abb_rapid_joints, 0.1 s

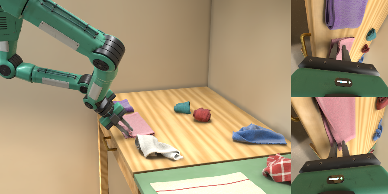R joints 58 10 -125 83 8 -66 30, 534 -27 170, 67 -1 -74, 74 1 67, 16. L joints -4 15 -24 92 -12 -44 127, 534 200 171, 68 0 -73, 73 2 68, 16. Torso joints 885. Base. Camera 168 -1676 846, 25 92 -30, 97 -26 0
T_ROB_R: MoveAbsJ [58.0,10.5,-124.8,82.6,8.3,-65.9,30.4], vmax, fine, tool0;
T_ROB_R: g_MoveTo 15.6;
T_ROB_L: MoveAbsJ [-4.5,15.0,-24.5,92.2,-12.3,-44.4,127.1], vmax, fine, tool0;
T_ROB_L: g_MoveTo 16.2;
Set_torso [884.8];
Set_base [0.0,0.0,0.0];

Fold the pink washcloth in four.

T_ROB_R: MoveAbsJ [58.2,10.8,-124.7,83.9,8.2,-66.8,30.5], vmax, fine, tool0;
T_ROB_L: MoveAbsJ [-5.3,15.2,-24.3,93.6,-12.4,-45.0,127.1], vmax, fine, tool0;
Set_base [-0.1,0.0,0.0];
